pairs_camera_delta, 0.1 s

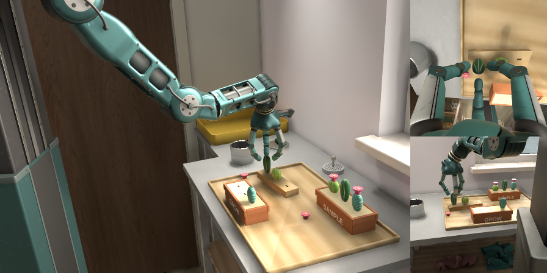R 194 57 1269, 9 93 34, -13 35 -93, 38, tips 0 -27 153, 24 14 152, -23 14 153. Base. Camera 595, -9 -94 -34

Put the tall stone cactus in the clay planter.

position x=+2 y=+17 z=+6 rotation rx=+0.1 ry=+0.0 rz=-0.1 grip=-1 index index_x=+0 index_y=+0 index_z=+0 middle middle_x=+0 middle_y=+0 middle_z=+0 | base forward=+0 left=+0 turn_left=+0.0
